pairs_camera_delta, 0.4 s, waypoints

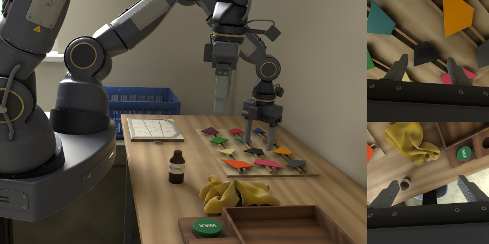R 81 -46 884, -7 96 28, -17 26 -95, 110. L 221 61 1262, -7 96 28, 69 25 -68, 72. Base. Camera 1244, 7 -96 -28

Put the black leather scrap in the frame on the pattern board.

R: position x=+0 y=+0 z=+0 rotation rx=+0.0 ry=+0.0 rz=-0.1 | L: position x=+0 y=+18 z=+7 rotation rx=+0.0 ry=+0.0 rz=-0.1 | base forward=+0 left=+0 turn_left=+0.0
